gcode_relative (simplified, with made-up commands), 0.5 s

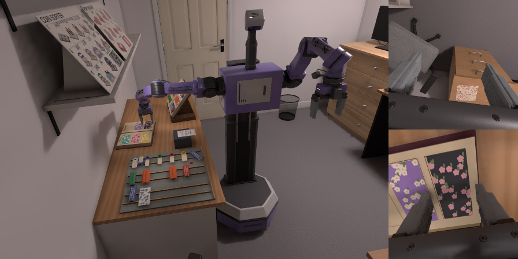R -207 -680 52, 0 0 -100, 5 100 0, 67. L 587 138 411, 0 0 -100, 0 100 0, 94. Base. Camera 1396 -439 884, -86 5 -51, 11 99 -8

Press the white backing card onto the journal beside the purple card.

T1 G91 G1 X106.0 Y3.1 Z17.8 A0.1 B0.1 C0.4 S66.5
